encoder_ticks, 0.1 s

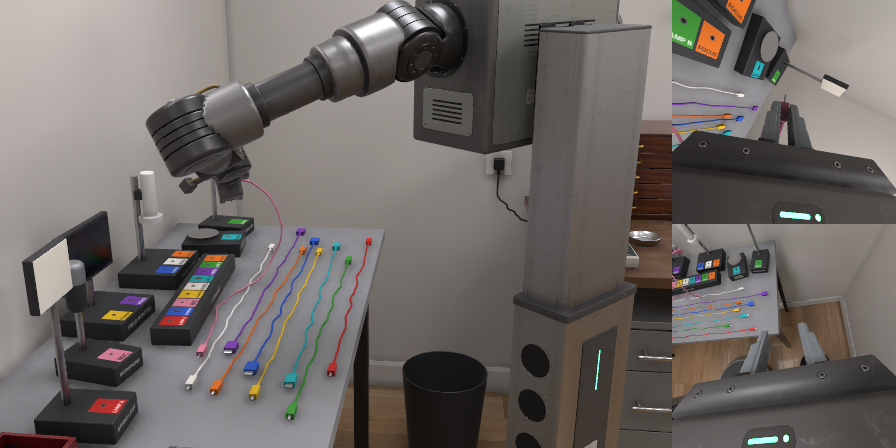R joints 61 60 -42 120 -71 -4 -89, 539 -270 348, 46 54 -71, 77 -64 0, 40. L joints 29 71 -58 118 -5 -21 -13, 543 339 209, 79 -39 -48, 48 -9 87, 12. Torso joints 865. Base. Camera -849 1115 625, 75 -58 -31, -62 -79 -2
2740,2729,1570,3408,1241,1999,1041,40,2376,2859,1391,3388,1989,1809,1905,12,865,0,0,2048

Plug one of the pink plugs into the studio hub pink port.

2740,2729,1570,3408,1241,1999,1041,40,2317,2952,1403,3425,2027,1829,2154,0,865,0,0,2048
